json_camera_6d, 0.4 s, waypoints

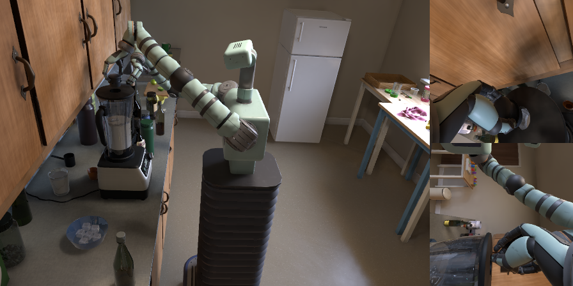R -366 -261 1421, -49 84 -24, 54 8 -84, 3, tips 13 31 104, 18 47 105, 4 47 105. L -408 -266 1349, -7 86 50, 74 -29 61, 35, tips 13 -16 104, 18 -63 105, 3 -64 106. Base. Camera 1036, 7 -86 -50
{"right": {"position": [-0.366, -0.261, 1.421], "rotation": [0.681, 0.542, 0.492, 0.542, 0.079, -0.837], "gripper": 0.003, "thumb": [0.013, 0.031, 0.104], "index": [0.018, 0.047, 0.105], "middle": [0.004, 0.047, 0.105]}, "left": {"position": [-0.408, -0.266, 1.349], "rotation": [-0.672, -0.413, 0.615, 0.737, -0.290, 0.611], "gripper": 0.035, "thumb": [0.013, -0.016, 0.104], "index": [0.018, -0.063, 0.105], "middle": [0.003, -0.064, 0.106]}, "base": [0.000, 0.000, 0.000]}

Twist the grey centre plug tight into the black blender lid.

{"right": {"position": [-0.366, -0.261, 1.421], "rotation": [0.682, 0.541, 0.493, 0.542, 0.080, -0.837], "gripper": 0.004, "thumb": [0.013, 0.031, 0.105], "index": [0.018, 0.047, 0.105], "middle": [0.004, 0.048, 0.105]}, "left": {"position": [-0.408, -0.266, 1.349], "rotation": [-0.672, -0.414, 0.614, 0.737, -0.290, 0.611], "gripper": 0.020, "thumb": [0.013, -0.024, 0.103], "index": [0.017, -0.058, 0.104], "middle": [0.004, -0.061, 0.105]}, "base": [0.000, 0.000, 0.000]}
